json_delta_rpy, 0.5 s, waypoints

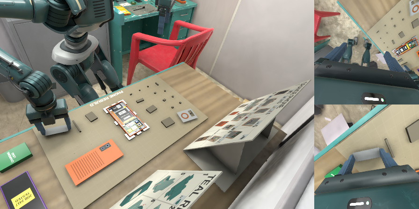R 159 -518 25, 0 0 -100, 81 58 0, 74. L 414 -48 273, 0 0 -100, 0 -100 0, 110. Base. Camera 543 -834 614, -9 69 -72, 96 25 12

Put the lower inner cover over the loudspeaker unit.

{"right": {"position": {"x": 4.4, "y": 4.7, "z": 16.8}, "rotation": {"roll": 0.0, "pitch": 0.0, "yaw": 0.7}, "grip": 0.64}}
